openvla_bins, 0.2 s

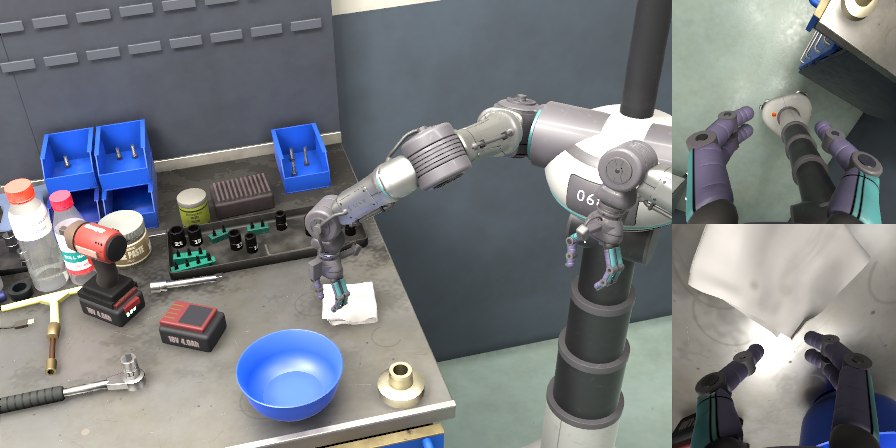R -13 135 1415, 0 84 54, 69 39 -61, 30, tips 0 -21 96, 8 20 97, -8 20 97. L 362 70 1150, -17 86 48, -59 -48 65, 45, tips 0 29 96, 8 -27 97, -8 -28 97. Camera 985, -7 -81 -58

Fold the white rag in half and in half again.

127 139 130 124 149 148 90 128 128 128 128 128 128 128 128 128 128 128 128 128 128 128 139 128 128 128 128 128 128 128 128 128
